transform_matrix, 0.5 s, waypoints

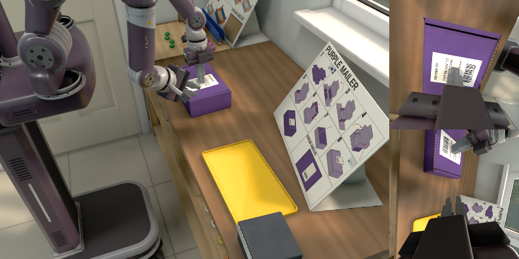R 421 -162 178, 68 35 -64, 57 29 77, 11. L 503 23 86, 0 -11 -99, -100 -3 0, 0. Base. Camera 180 -1038 793, 20 74 -65, 95 -31 -7
right matrix: -0.456 0.568 0.685 0.421 0.890 0.293 0.349 -0.162 -0.002 0.769 -0.639 0.178; gripper: 0.011
left matrix: 0.034 -0.999 -0.001 0.503 -0.993 -0.033 -0.109 0.023 0.109 0.005 -0.994 0.086; gripper: 0.000
base: 0.000 0.000 0.000

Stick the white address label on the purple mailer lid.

right matrix: -0.454 0.569 0.686 0.422 0.891 0.293 0.346 -0.161 -0.004 0.768 -0.640 0.177
left matrix: 0.032 -0.999 0.002 0.500 -0.994 -0.032 -0.103 0.023 0.103 0.002 -0.995 0.087; gripper: 0.001
base: 0.000 0.000 -0.001
